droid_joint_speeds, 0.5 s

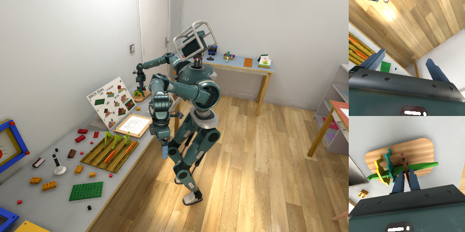R joints 88 92 -108 76 -86 71 22, 321 -644 88, -1 -1 -100, -62 -78 2, 15. L joints 113 1 85 79 68 98 97, 389 546 364, 0 0 -100, 0 100 0, 110. Torso joints 394. Base. Camera 526 1166 932, -25 -80 -55, -96 28 3

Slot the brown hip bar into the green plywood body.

[0.03, 0.03, 0.05, 0.03, -0.03, 0.06, -0.08, 0.87, 0.00, 0.00, 0.00, 0.00, 0.00, 0.00, 0.00, 0.00, 0.000, 0.000, 0.000, 0.000]
